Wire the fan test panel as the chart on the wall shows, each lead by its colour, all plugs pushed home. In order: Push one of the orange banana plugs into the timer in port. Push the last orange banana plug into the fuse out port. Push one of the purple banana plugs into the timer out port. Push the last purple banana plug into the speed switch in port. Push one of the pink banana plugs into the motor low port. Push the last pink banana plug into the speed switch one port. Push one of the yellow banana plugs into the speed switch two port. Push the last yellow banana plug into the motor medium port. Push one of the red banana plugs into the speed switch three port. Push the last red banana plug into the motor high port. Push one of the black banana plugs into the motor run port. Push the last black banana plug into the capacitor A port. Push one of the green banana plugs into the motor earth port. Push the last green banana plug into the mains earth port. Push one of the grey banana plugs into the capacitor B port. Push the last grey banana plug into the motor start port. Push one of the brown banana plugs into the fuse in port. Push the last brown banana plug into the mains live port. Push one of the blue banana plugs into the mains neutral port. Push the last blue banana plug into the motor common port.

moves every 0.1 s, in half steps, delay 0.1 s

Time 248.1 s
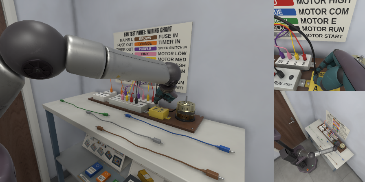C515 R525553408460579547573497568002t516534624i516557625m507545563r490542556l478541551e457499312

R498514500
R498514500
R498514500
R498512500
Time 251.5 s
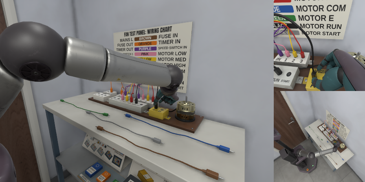C515 R526554405460579547573497568012t517527624i515566625m507543566r490541559l478540554e457499311

R428476448469492461500r500499505
R395506465460490448500r500500502e389392485
R383520486455488444500m500501502r500500502l500500501e379394510
R376522514453488444500
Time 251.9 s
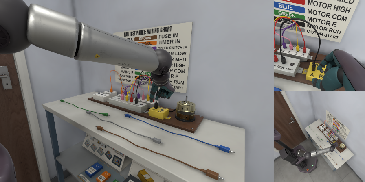C515 R521548397471589536571494570012t516528625i515566625m506543573r490540565l479539559e444485307

R377518534453488444500l500500501
R376514544453488444500
R380512544455488444500e362438591
R390508541460490448500e379458574
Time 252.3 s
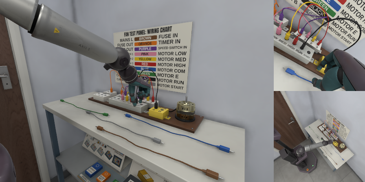C515 R499553399505600506562492578012t516528625i515566625m506544574r490540566l479539560e422469317

R401506536466490455500e403474556
R409506534467492459500e424484546
R407510534465490457500e445492537
R400512540464490453500
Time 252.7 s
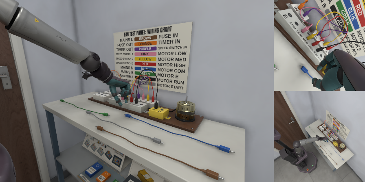C515 R484554404530595487556493582012t516528625i515566625m506544574r490540566l479539560e404463328

R394518543460490448500
R390524547459490444500
R406542538466490453500
R436560527477492466500
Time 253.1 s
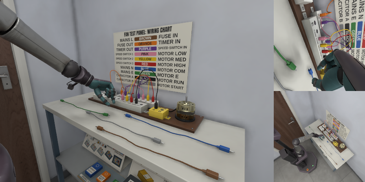C515 R466557410558575468550498587012t516528625i515566625m506544574r490540566l479539560e400463335

R467568511
R486562503
R496548500498500498500
R500534498
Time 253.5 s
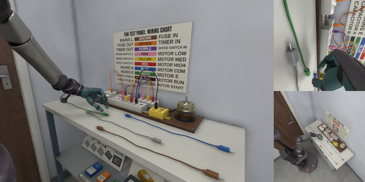C515 R458567414570562463547500589012t516528625i515566625m506544574r490540566l479539560e405467348

R500522498
hold
hold
hold
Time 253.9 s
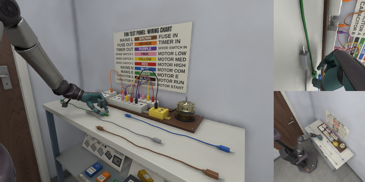C515 R458572414570561463547500588012t516528625i515566625m506544574r490540566l479539560e407469351

hold
hold
hold
R502500496
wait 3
R500502496500498500500t500504500i500498500
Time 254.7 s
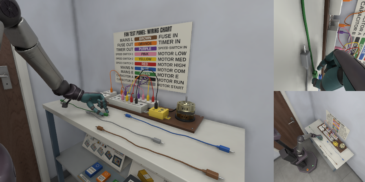C515 R458572414570561463547500588012t516528625i515566625m506544574r490540566l479539560e407469351

R500506496500496500500t499506500i500495500
Rt499506500
R500504498t500506500i501495500
Rt500506500i500495500
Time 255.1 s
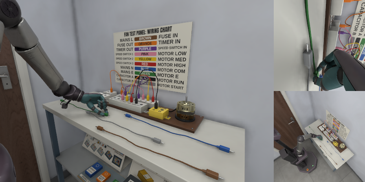C515 R458573413570561464545500589004t515534625i515562625m506544574r490540566l479539560e407469351

Rt500506499i500495500
Rt500504499i500497499
R500496498t501508497i501493497m500500498r500500498l500501498
R498488498t502512495i502489495m500500497r500500497l501500497
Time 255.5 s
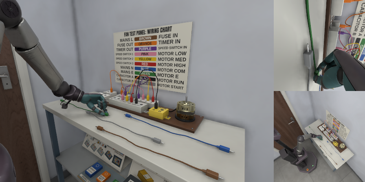C515 R458573414570561464545500589001t514536625i515560626m506544574r490540566l479539560e407469352

R494478499t502513495i502488495m500500497r500500497l501501497
R490462501i502488496m500500497r500500497l501501497
R488456503m500500497r500500497
R492464503m500500497r500500497l500500498
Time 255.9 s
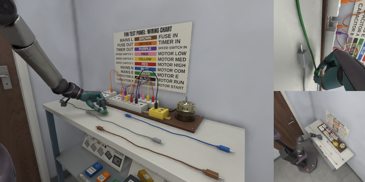C515 R457569414570561464545500589000t515537624i516559625m506544570r490541562l479540556e406468350

R496480500m500500497r500500497l500500498
hold
R500496498m500500497r500501497l500501498
hold
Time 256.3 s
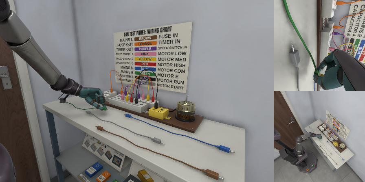C515 R456566414570561464545500589000t515537624i516559625m506544566r490541558l479541553e404467347

Rm500500497r500501498l500501498
R504492504503498508500
R511480515510496523500
R520462526517496540500m500501498r500501499
R529448537524496554500
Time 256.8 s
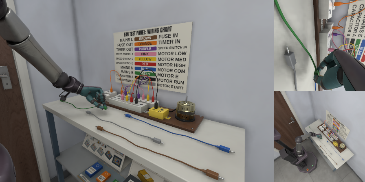C515 R457565416568565466544501590000t515537624i516559625m506544564r490541557l478541551e403466345

R534440547527494562500
R536436551531492565500
R538436553533492565500
R540436554533492565500
